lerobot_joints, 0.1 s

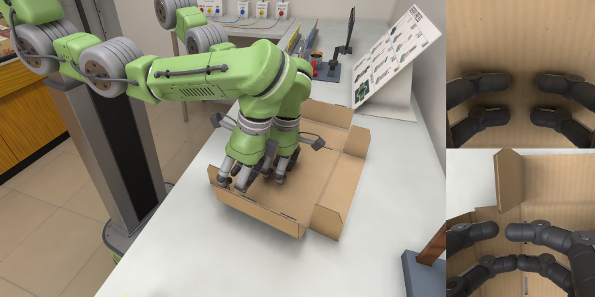R joints -8 4 65 33 125 143 42, 526 -131 914, -15 0 -99, 1 100 0, 5, tips 18 -26 131, 18 -5 125, -18 3 130, -18 -10 130. L joints -22 20 34 41 141 117 -108, 568 -4 846, 1 -1 -100, -2 -100 1, 22, tips 18 20 127, 18 -17 126, -18 -17 126, -18 17 126. Torso joints 741. Base. Camera 715 -486 1319, -43 66 -62, 85 53 -3
{"right_j1.pos": -7.8, "right_j2.pos": 4.2, "right_j3.pos": 65.0, "right_j4.pos": 33.0, "right_j5.pos": 124.8, "right_j6.pos": 143.5, "right_j7.pos": 42.4, "right_grip.pos": 4, "right_thumb_x.pos": 18.1, "right_thumb_y.pos": -26.4, "right_thumb_z.pos": 131.4, "right_index_x.pos": 18.4, "right_index_y.pos": -5.2, "right_index_z.pos": 124.8, "right_middle_x.pos": -18.4, "right_middle_y.pos": 2.5, "right_middle_z.pos": 129.5, "right_ring_x.pos": -18.4, "right_ring_y.pos": -9.7, "right_ring_z.pos": 129.7, "left_j1.pos": -22.2, "left_j2.pos": 20.5, "left_j3.pos": 34.3, "left_j4.pos": 41.1, "left_j5.pos": 141.3, "left_j6.pos": 116.5, "left_j7.pos": -107.7, "left_grip.pos": 17, "left_thumb_x.pos": 18.3, "left_thumb_y.pos": 20.4, "left_thumb_z.pos": 126.7, "left_index_x.pos": 18.4, "left_index_y.pos": -17.1, "left_index_z.pos": 126.2, "left_middle_x.pos": -18.4, "left_middle_y.pos": -17.1, "left_middle_z.pos": 125.7, "left_ring_x.pos": -18.4, "left_ring_y.pos": 17.2, "left_ring_z.pos": 126.0, "t1.pos": 740.7, "forward.pos": 0.0, "left.pos": 0.0, "turn_left.pos": 0.0}

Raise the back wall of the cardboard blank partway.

{"right_j1.pos": -7.8, "right_j2.pos": 3.3, "right_j3.pos": 64.7, "right_j4.pos": 37.2, "right_j5.pos": 126.1, "right_j6.pos": 141.0, "right_j7.pos": 44.2, "right_grip.pos": 11, "right_thumb_x.pos": 18.2, "right_thumb_y.pos": -27.5, "right_thumb_z.pos": 130.3, "right_index_x.pos": 18.4, "right_index_y.pos": 3.8, "right_index_z.pos": 130.8, "right_middle_x.pos": -18.4, "right_middle_y.pos": 4.5, "right_middle_z.pos": 130.4, "right_ring_x.pos": -18.4, "right_ring_y.pos": -5.7, "right_ring_z.pos": 130.4, "left_j1.pos": -22.1, "left_j2.pos": 21.0, "left_j3.pos": 32.7, "left_j4.pos": 40.3, "left_j5.pos": 141.9, "left_j6.pos": 115.2, "left_j7.pos": -107.1, "left_grip.pos": 27, "left_thumb_x.pos": 18.3, "left_thumb_y.pos": 25.1, "left_thumb_z.pos": 130.4, "left_index_x.pos": 18.4, "left_index_y.pos": -24.2, "left_index_z.pos": 130.2, "left_middle_x.pos": -18.4, "left_middle_y.pos": -24.2, "left_middle_z.pos": 130.3, "left_ring_x.pos": -18.4, "left_ring_y.pos": 24.6, "left_ring_z.pos": 130.2, "t1.pos": 739.9, "forward.pos": 0.0, "left.pos": 0.0, "turn_left.pos": 0.0}
